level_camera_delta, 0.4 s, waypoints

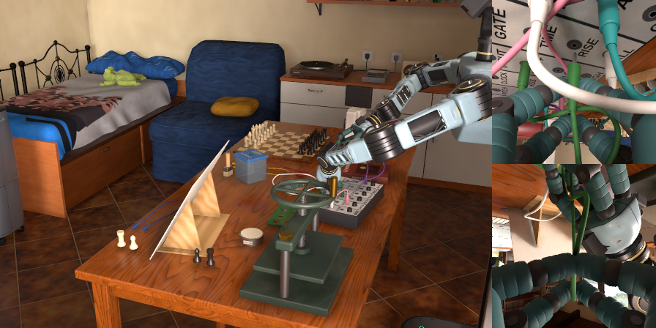R 333 645 1834, -79 50 -35, 40 0 -92, 0, tips 19 -5 109, 19 7 109, -19 7 129, -19 -7 129. L 292 781 1829, 11 74 66, -99 1 15, 5, tips 18 10 130, 19 -11 130, -19 -6 132, -19 4 132. Base. Camera 1650, 0 36 93, 100 0 0

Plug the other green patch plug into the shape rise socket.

Rt500513489i500480479m500496499r500504499 L500499500500500500495t500486493i500523488m500526484r500473483 B500500500
